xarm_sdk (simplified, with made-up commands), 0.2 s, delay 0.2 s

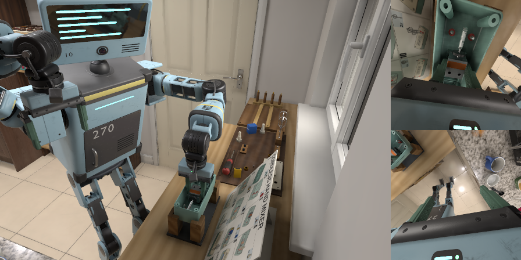R 328 -281 417, 0 0 -100, 0 -100 0, 110. L 505 37 113, 0 1 -100, -93 -36 -1, 40. Base. Camera 945 -491 760, -56 66 -50, 76 65 2
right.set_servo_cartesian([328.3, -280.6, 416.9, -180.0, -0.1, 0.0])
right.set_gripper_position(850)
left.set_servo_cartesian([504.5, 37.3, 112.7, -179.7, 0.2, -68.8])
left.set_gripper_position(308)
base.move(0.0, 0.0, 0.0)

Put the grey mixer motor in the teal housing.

right.set_servo_cartesian([328.6, -281.1, 416.6, -180.0, -0.1, 0.0])
left.set_servo_cartesian([506.7, 35.0, 111.7, -179.6, 0.3, -68.9])
left.set_gripper_position(8)
